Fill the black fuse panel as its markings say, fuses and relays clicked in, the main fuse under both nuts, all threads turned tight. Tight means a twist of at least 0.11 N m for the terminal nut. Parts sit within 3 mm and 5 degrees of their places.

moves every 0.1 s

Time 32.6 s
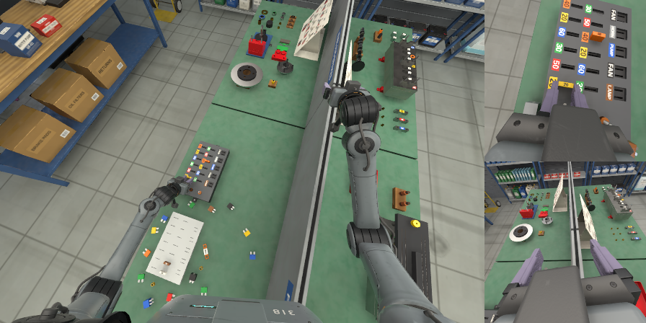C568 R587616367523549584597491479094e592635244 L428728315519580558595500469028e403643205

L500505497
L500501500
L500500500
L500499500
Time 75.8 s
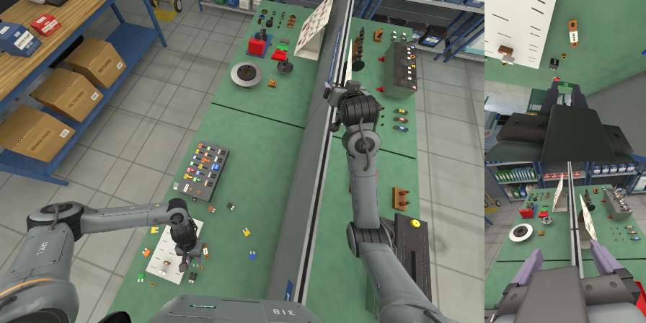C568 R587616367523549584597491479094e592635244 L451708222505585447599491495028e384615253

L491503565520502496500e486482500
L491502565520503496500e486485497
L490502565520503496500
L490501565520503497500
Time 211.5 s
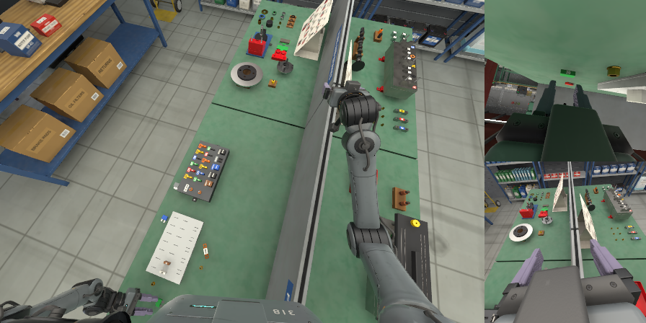C568 R587617367523549584597491479094e592635244 L405735171577559475531500595037e372616197

L501517500
L500514500
L500509500
L500504500
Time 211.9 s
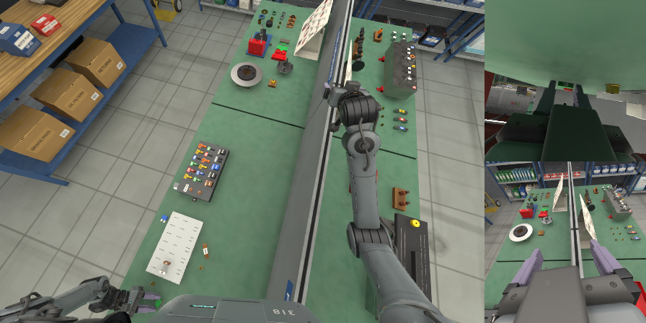C568 R587616367523549584597491479094e592635244 L405740171577559475531500595037e377623199

hold
hold
L500502500500500500463
hold
hold
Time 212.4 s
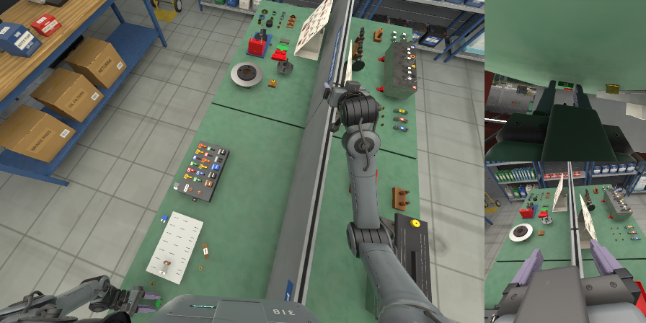C568 R587617367523549584597491479094e592635244 L406740171577558475531500595037e378624200

hold
hold
hold
L500500500
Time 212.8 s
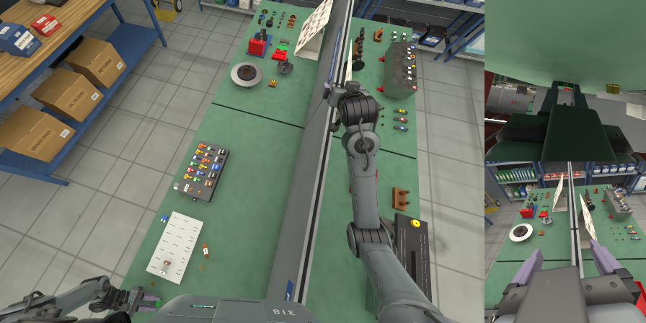C568 R587617367523549584597491479094e592635244 L405740171577558475531500595028e378624199

L500497500
L500486500e483479495
L500470499e472462492
L498456500
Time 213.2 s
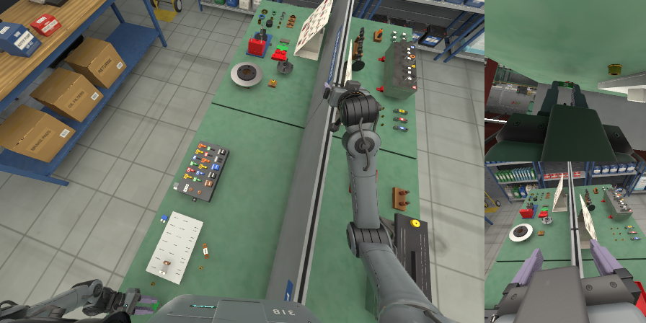C568 R587616367523549584597491479094e592635244 L405731171577559474531500595028e371615197

L499446500
L500445502501500500500
L501452504
L505466512504501500500
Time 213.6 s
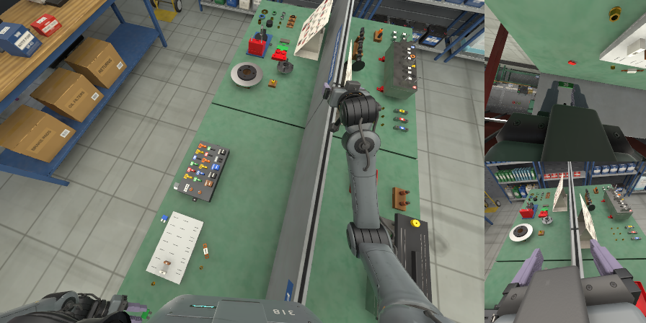C568 R587617367523549584597491479094e592635244 L405711172576560475532500595028e358590198

L509482525508502500500
L512494540512504501500
L516499553516506503500
L518501560518507504500
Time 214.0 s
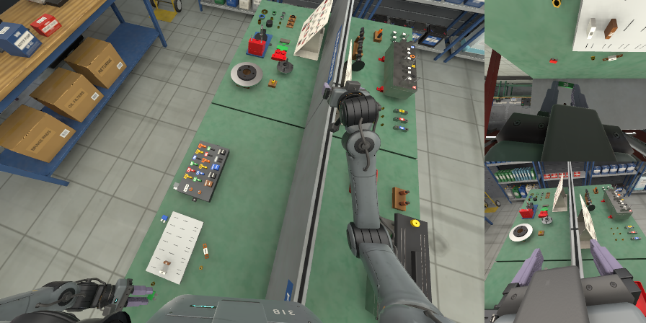C568 R587617367523549584597491479094e592635244 L411706192572567482539482590028e355582205

L518502562519507504500
L517502562518507504500
L517501562518508505500
L517501562518508506500
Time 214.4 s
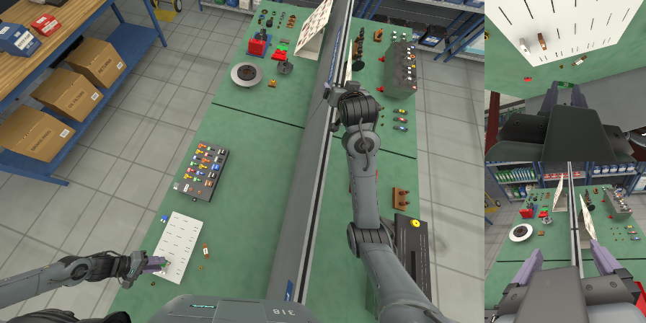C568 R587617367523549584597491479094e592635244 L418707216567574492550464579028e355581210

L518501562518509506500
L518501562517509506500
L517501562517509507500
L518501562517509507500
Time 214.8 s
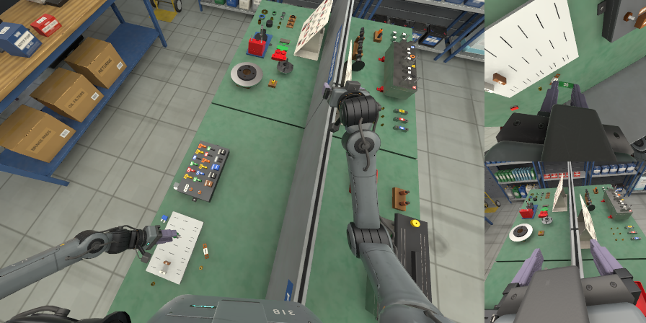C568 R587617367523549584597491479094e592635244 L426708247558582506566450556028e357588209

L518501562516509508500
L517501562516510508500
L517500563516510509500e515534513
L517500562515510509500e517533518
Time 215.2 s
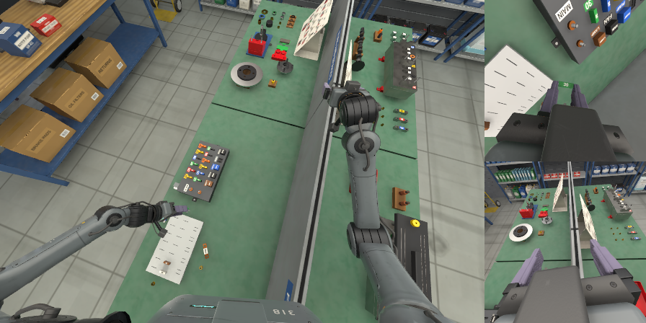C568 R587617367523549584597491479094e592635244 L434708275549585518579448533028e362603212

L517500562515510510500e520534521
L517501562515510510500e522532524
L518500562515510510500
L517499562514510511500
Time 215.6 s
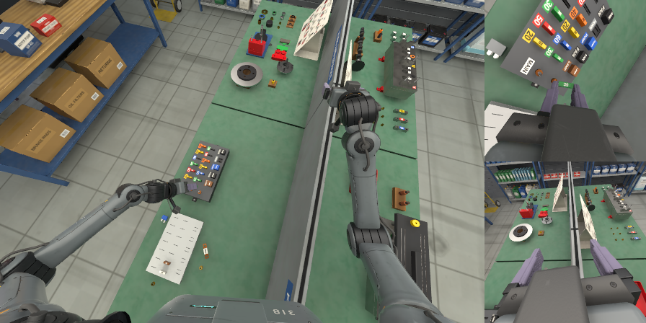C568 R587617367523549584597491479094e592635244 L441708299541587529589455511028e372617223

L517500561514510512500
L517500562514510512500
L517499562513510512500
L517499562513510512500
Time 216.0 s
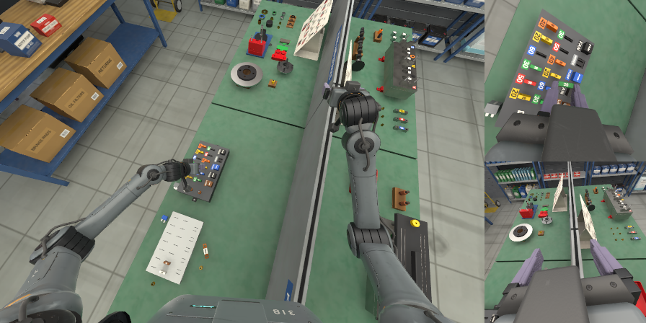C568 R587617367523549584597491479094e592635244 L449708330529586543596474486028e385626238

L517499562513509513500e532506540
L516501558512509513500e532502539
L514502553510508512500e533500535
L511511540508506509500e531501527
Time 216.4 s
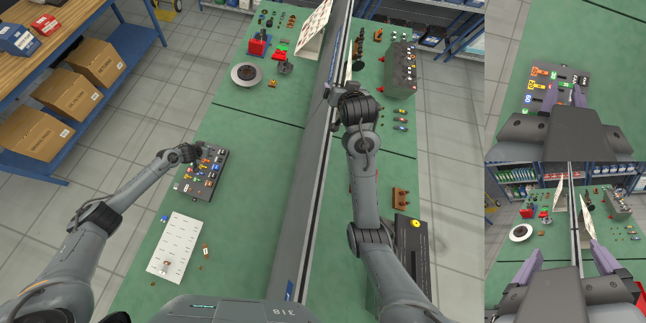C568 R587616367523549584597491479094e592635244 L456709354520582553596495471028e399627255

L507523524505503506500
L502531509502501503500
L500530502
L499523500
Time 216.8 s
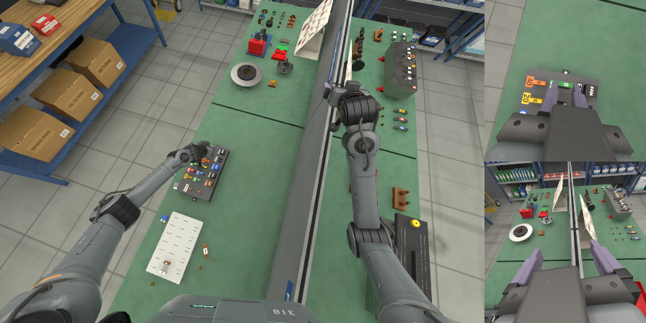C568 R587616367523549584597491479094e592635244 L457720359518581555595500469028e411629260

L499514499
L499507498
hold
hold
hold
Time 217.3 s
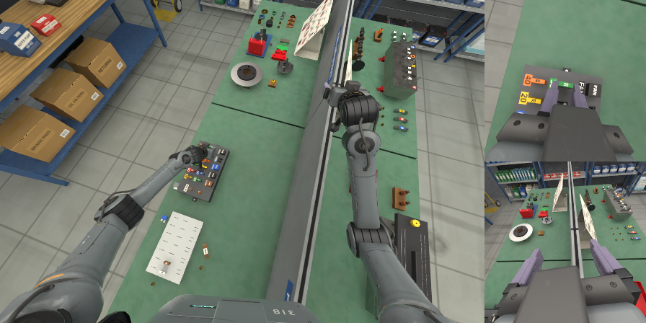C568 R587616367523549584597491479094e592635244 L457723359518581555595500469028e413630261

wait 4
L500501500
L499503500
L499506500
L500509500
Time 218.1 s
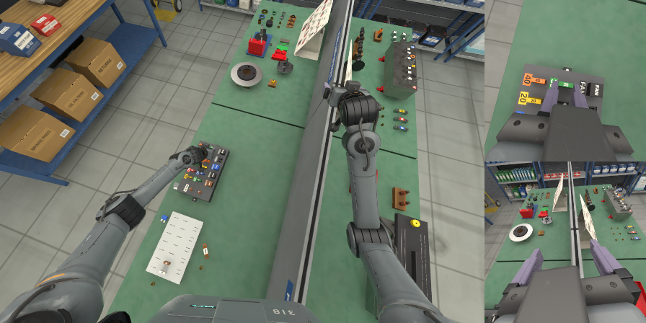C568 R587616367523549584597491479094e592635244 L456725359518581555595500469028e414630261

L500510499
L499510498
L498511496
L498512494500500500500
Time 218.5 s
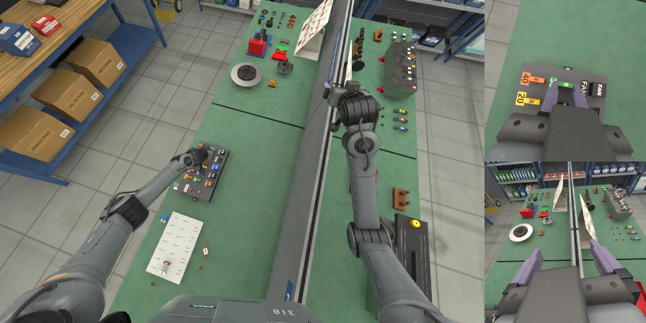C568 R587616367523549584597491479094e592635244 L456727359518581556595500469028e416631261

L498515494
L498516494
L500501499500500500500
hold
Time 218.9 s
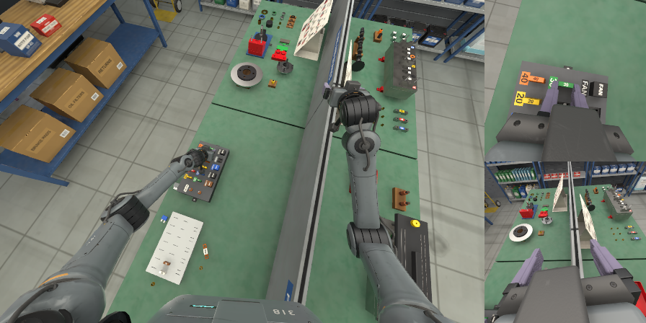C568 R587616367523549584597491479094e592635244 L456728358519580557595500469028e416631260

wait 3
L500501499500500500510
L500501499500500500506
hold
hold
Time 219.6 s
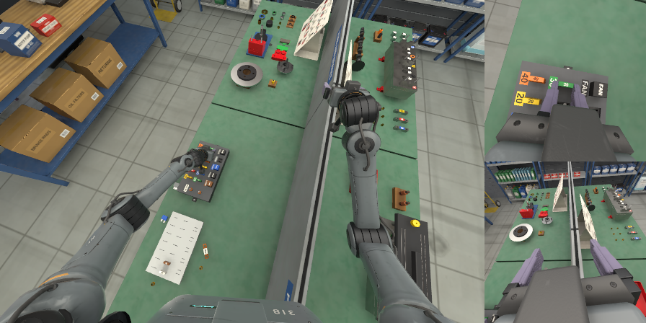C568 R587616367523549584597491479094e592635244 L456728358519580557595500469028e417631260

hold
hold
L499500499
L499496499
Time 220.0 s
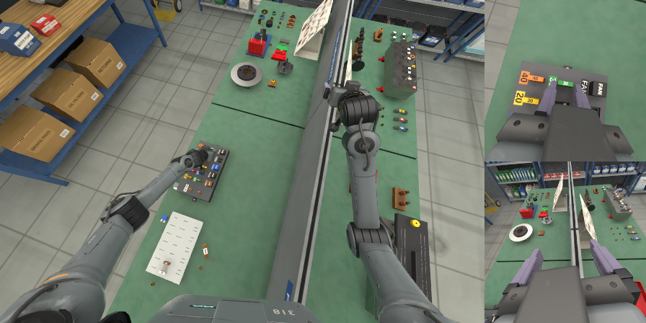C568 R587616367523549584597491479094e592635244 L456728358519580557595500469034e416631260

L499489499
L498480498500502501500
L495474494500505504500
L490480484500513510500
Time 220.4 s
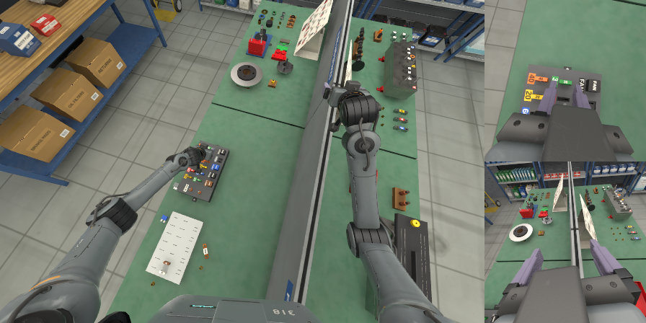C568 R587616367523549584597491479094e592635244 L455719356518581556593505464034e408630258

L484490474500522515500
L477498465499529520500
L474500460499534523500
L473501457499536523500e465476495
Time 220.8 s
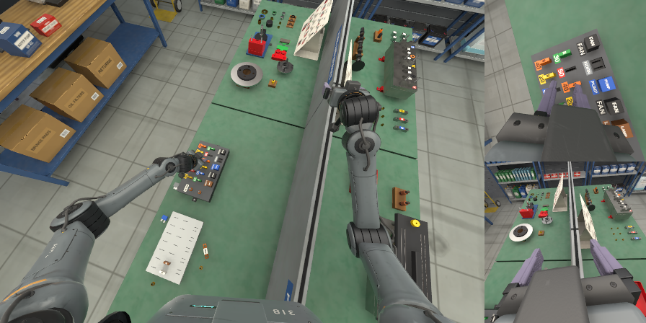C568 R587616367523549584597491479094e592635244 L445718340516587548562529427034e393623254

L473502456498537522500
L472501457498538521500
L472501457497539519500
L472502456497539518500
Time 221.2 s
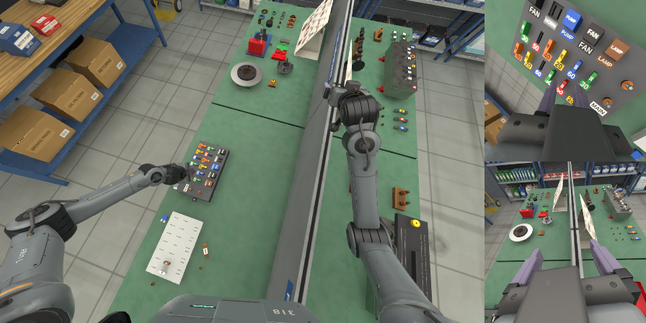C568 R587616367523549584597491479094e592635245 L433718320512592536501536407034e380612251

L473502457497540517500
L473501457496541516500
L473501457496541515500
L472501456496541514500
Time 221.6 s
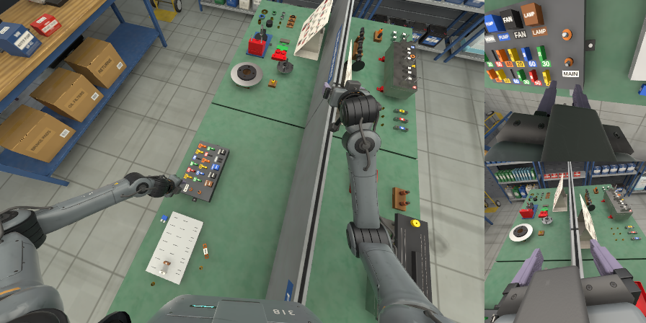C568 R587616367523549584597491479094e592635244 L421719301508597525439524425034e371603247

L473501456495541512500e486480491
L473500457494542511500
L472501457494542510500
L472506456494542508500
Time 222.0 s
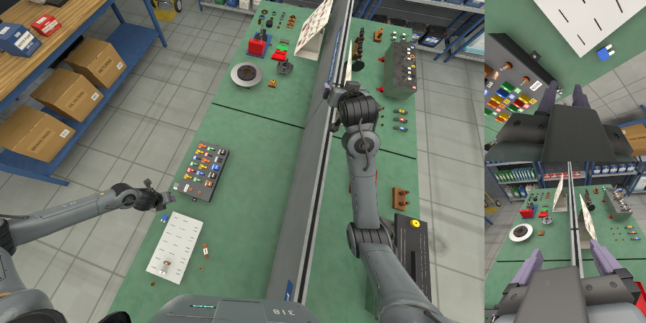C568 R587617367523549584597491479094e592635244 L410719284504599514406509468034e365596242

L473511456494542507500
L475520460494540505500
L478529465494535504500
L484530476495525503500
